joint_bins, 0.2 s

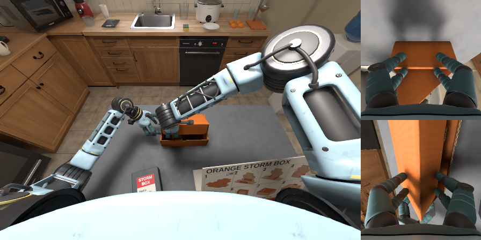R joints 106 0 -124 105 73 -59 -68, 415 40 149, 38 0 -92, -92 -1 -38, 54, tips 19 -34 131, 19 36 131, -19 37 132, -19 -34 131. L joints 15 28 -22 100 -121 88 29, 440 127 90, 1 -52 -86, 100 1 0, 57, tips 19 37 131, 19 -37 131, -19 -37 131, -19 37 132. Torso joints 838. Base. Head 0 57. Camera 117 3 665, 54 0 -84, 0 -100 0

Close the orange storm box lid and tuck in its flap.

124 115 118 134 97 118 163 119 128 128 128 128 128 128 128 127 128 128 128 128 128 128 128 128 128 128 128 131 128 128 128 128 128 128 128 128 128 128 129 128 128 128 128 128 128 128
